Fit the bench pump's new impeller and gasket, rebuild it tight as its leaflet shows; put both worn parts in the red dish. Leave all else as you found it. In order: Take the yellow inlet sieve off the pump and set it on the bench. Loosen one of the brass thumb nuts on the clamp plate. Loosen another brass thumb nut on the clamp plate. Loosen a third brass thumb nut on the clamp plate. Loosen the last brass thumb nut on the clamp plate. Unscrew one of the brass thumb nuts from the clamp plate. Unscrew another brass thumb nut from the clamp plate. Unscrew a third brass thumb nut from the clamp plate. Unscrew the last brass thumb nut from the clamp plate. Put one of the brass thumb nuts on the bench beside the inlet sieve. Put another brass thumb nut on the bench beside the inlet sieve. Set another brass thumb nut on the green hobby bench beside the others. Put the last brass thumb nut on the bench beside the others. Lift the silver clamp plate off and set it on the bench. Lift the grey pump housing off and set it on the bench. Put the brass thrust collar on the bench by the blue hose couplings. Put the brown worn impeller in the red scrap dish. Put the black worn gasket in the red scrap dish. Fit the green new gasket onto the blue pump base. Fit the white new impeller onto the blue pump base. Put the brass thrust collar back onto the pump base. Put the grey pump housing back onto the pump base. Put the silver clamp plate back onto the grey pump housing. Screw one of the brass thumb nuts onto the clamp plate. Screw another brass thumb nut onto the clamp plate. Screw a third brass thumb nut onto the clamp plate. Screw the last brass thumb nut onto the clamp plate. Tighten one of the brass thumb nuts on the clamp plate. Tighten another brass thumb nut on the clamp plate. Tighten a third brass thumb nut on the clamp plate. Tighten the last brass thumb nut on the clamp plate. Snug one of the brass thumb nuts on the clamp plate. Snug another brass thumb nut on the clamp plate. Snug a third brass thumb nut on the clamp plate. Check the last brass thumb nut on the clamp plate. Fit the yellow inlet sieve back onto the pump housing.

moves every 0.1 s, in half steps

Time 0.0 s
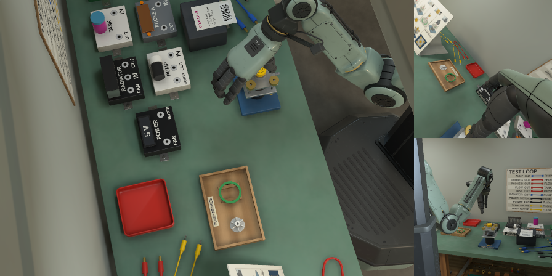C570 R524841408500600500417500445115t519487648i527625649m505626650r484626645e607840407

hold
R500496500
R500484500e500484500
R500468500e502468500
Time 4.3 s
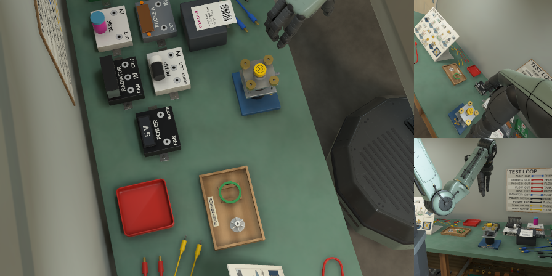C570 R554808429500600500417500445115t519487648i527625649m505626650r484626645e636807426

hold
hold
hold
hold
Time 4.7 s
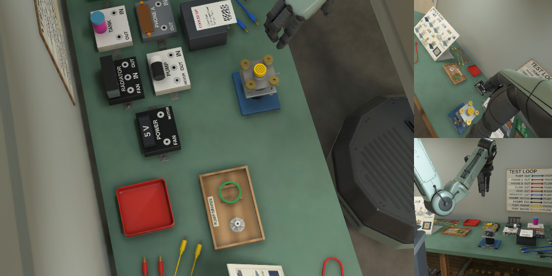C570 R553809428500600500417500445115t519487648i527625649m505626650r484626645e637807427

hold
hold
hold
hold
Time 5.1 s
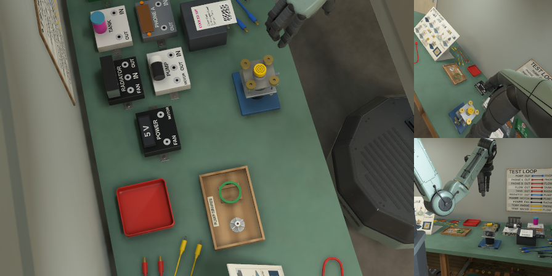C570 R553808428500600500417500445115t519487648i527625649m505626650r484626645e637807427

hold
hold
hold
hold
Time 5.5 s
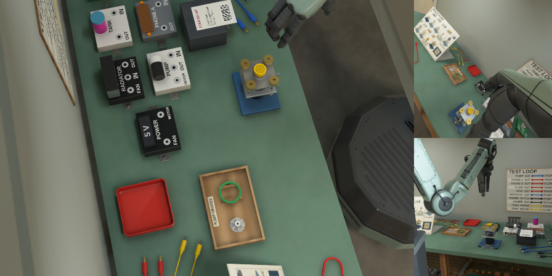C570 R553808428500600500417500445115t519487648i527625649m505626650r484626645e637807427

hold
Rr500498500
Ri502500500m501500500r500477500
Ri503500500m502500500r501439484
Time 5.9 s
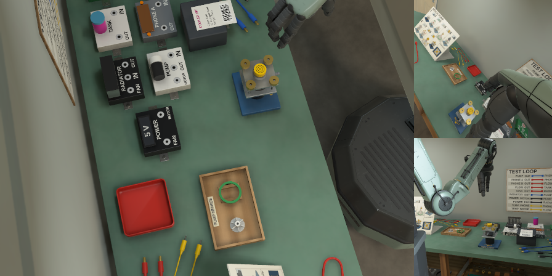C570 R553808428500600500417500445115t519487648i528625649m506626650r484611646e637807427

Rm503500500r502427449
Rr502451438
Rr502483453
Rr501498484
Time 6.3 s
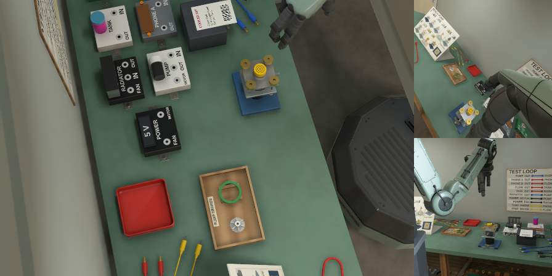C570 R553808428500600500417500445115t519487647i530625649m508626650r486548583e637807427

Rr501500494
R498502500t500502501i500496501m500498500
R488512499500506500500t500505501i500492501m500495500
R476528497500514500500t500508501i500490501m500492500
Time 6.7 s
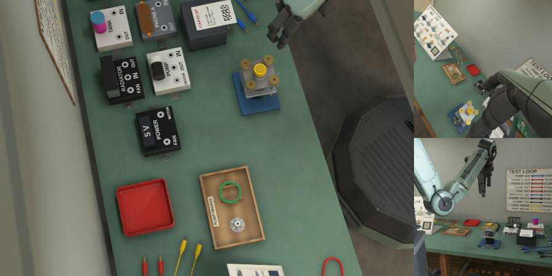C570 R552809428500600500416500446115t519488648i530621650m508624650r487548580e637807427

R468550496500520500500t500510501i501490500m500490500
R464568494500524500500t500510501i501490500m500489500
R462580494500528500500t500507500i500490499m500489500
R462586496502530502500t500505499i500490500m500489500
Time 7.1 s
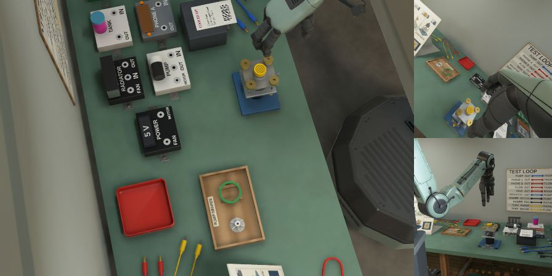C570 R543826427501600500406501465086t520502650i531605650m508609650r487548580e641809423

R464588496502530502500t500503498i500490500m500489500
R466586496502530502500t500506499i500489500m500489500
R472580497502528504500t500508500i500489500m500489500
R478572495500524504500t500510500i500489500m500489500
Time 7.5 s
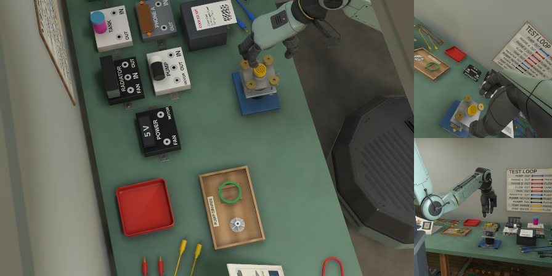C570 R536844426501600500401501486066t520509649i531592650m508595650r487548580e645811420

R484554496500518502500t500511500i500495500m500489500
R492536499502512502500t500511500i500495500m500495500
R498518500t500511500i500497500m500495500
Rt500505500i500499500m500499500
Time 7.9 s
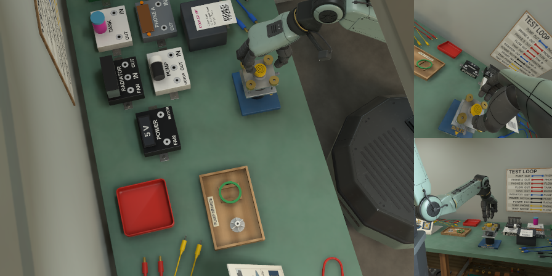C570 R534851426500600500400500493045t520522649i531586650m508586650r487548580e647811418

Rt500509499i499494499m500493499r500500499
Rt499500500i500499500m500499500r499500500
Rt500502500
Rt500508499i500497500m500498499
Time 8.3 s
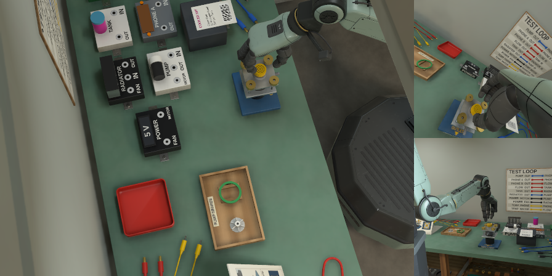C570 R534851426500600500400500493040t519525649i531584650m508584650r486548579e647811418

Rt502522495i499490498m500491497r500500497
Rt500501500i500501500m500501500r501500500
hold
hold
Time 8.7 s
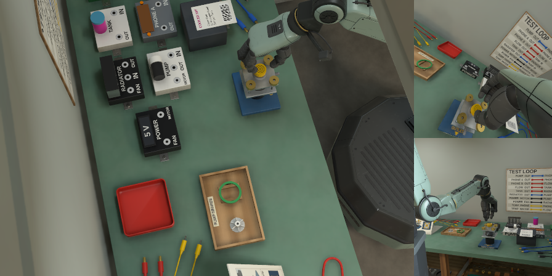C570 R534851426500600500400500493034t520530648i530583650m508584649r487548579e647811418

Rr500500501
hold
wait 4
R498508504
R497514508
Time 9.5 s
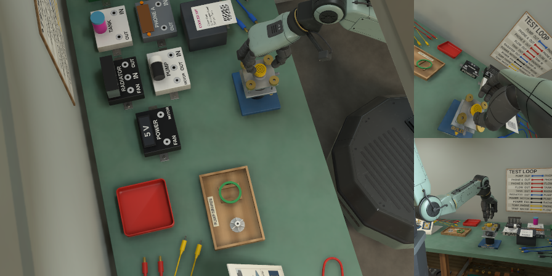C570 R534852426500600500400500493038t519528648i531584650m508585649r487548580e647811418

R499510506
R500502502
hold
hold
hold
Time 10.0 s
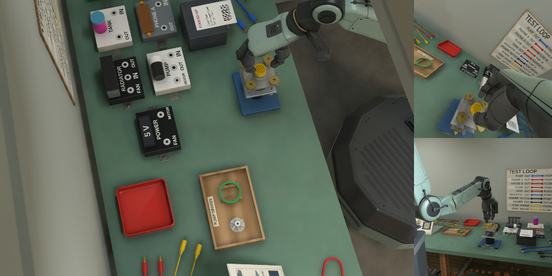C570 R534853427500600500400500493038t519528648i531584650m508585649r487548580e647811419

hold
hold
R500520500
R500538502500502500500
R502538502
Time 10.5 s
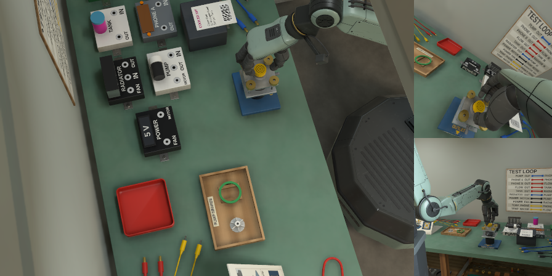C570 R534858427500600500400500494038t519528648i531584650m508585649r487548580e647811418

R500526500
R500514498
hold
hold
hold
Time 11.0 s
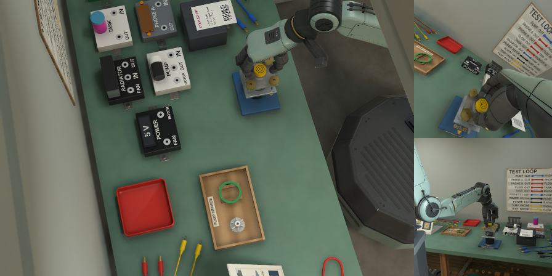C570 R534861427500600500400500494038t519528648i531584650m508585649r487548580e648811418

Rt500503500i500497500m500497500
Rt500505500i500495500m500496500
Rm500496500
Rt500504500i500495500m500501500
Rt500503500i500495500
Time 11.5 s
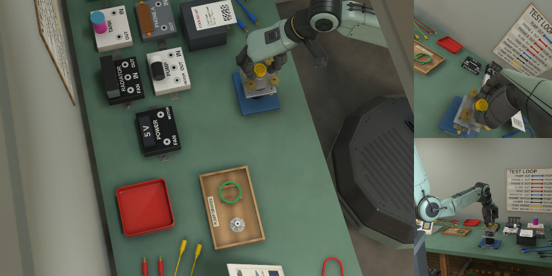C570 R534861427500600500400500494029t520533648i531579650m508583650r487548580e648811418

Rt500503500i500495500
Rt500503500i500500499
Rt500503500i500501499
Rt500499500i500498499
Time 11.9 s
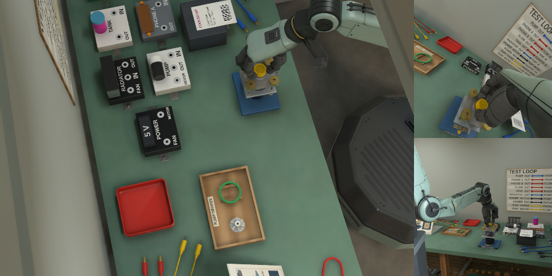C570 R534861427500600500400500494027t520536649i531579650m508584650r487548580e648811418

Rt500505498i499493499m500496499r500500498
Rt501509497i499491498m500494498r500500496
Rt501510498i499492499
Rt501510498r500500496
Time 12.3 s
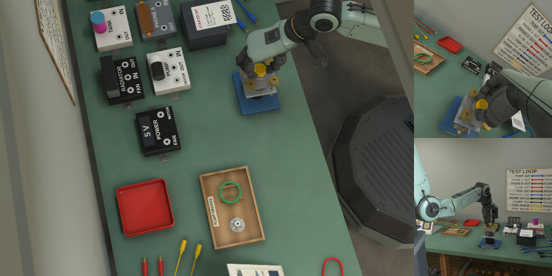C570 R534861427500600500400500494023t520537648i531576650m508582649r487548576e648811418

Rt501513497i499492498m500495499r500500497
Rt501515495i498491497m500493498r500500497
Rr500500497
Rt501515495i498490497m499492497r500501497
Rm499492498r500501497
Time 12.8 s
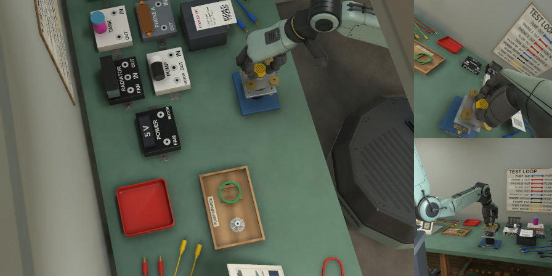C570 R534861427500600500400500494022t520538648i531576650m508582649r487549572e648812418

hold
Rr500501497
hold
R500498502
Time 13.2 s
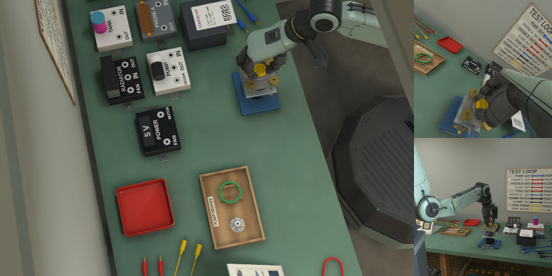C570 R534861427500600500400500494022t520538648i531576650m508582650r487550569e648812418

R500494502r499502499
R500492502t501517495i498489497
R500488502t502519495i498488497m500491497
R500482502t502521493i498487496m500489496
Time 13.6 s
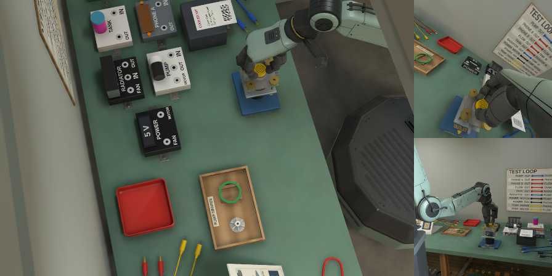C570 R534860427500600500400500494022t520538648i531576650m508582650r486552567e648812418

R500478502t502522493i498486496
R502480500t501516495i498490497m500492497
R500478500i498491497m500493497
R498476500
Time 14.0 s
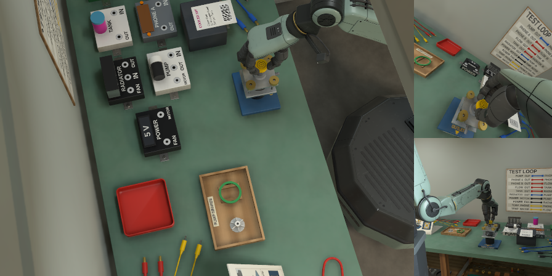C570 R534855427500600500400500494022t519537648i531575650m508582650r486552567e648811418

R500482500
R500492500
hold
hold
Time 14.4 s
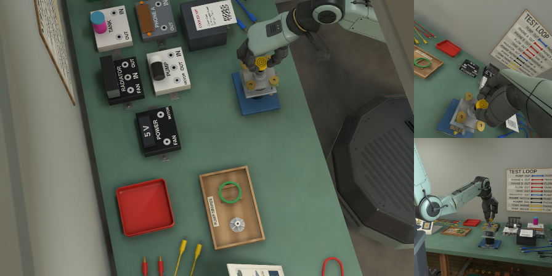C570 R534853427500600500400500494022t519537648i531575650m508582649r486552567e647811419

hold
hold
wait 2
R505480491
R512464479
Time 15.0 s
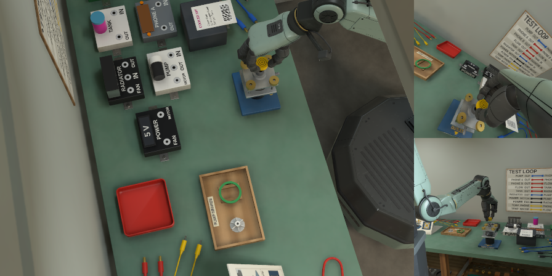C570 R535850426500600500400500494022t519537648i531575650m508582649r486552567e647811418

R525472457
R536494434t503518495i498490497m500491498
R541522424t503521493i498488496m500490497
R541544424t503523493i498487496m500489497
